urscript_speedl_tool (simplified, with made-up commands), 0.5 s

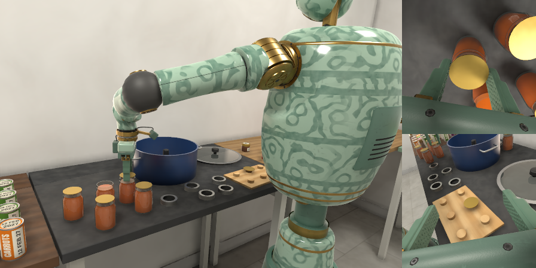R 405 289 1270, -92 29 -25, -26 0 97, 90. L -222 379 895, 0 100 0, 13 0 -99, 50. Base. Camera 479, 1 25 97, 100 -6 0

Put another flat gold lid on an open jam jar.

right: speedl(in_tool([0.000, 0.000, 0.000, 0.00, 0.00, 0.00]), a=5)
right: rq_move(46)
left: speedl(in_tool([0.000, -0.001, 0.001, 0.00, 0.00, 0.00]), a=5)
left: rq_move(92)
set_base([0.000, 0.000, 0.000])
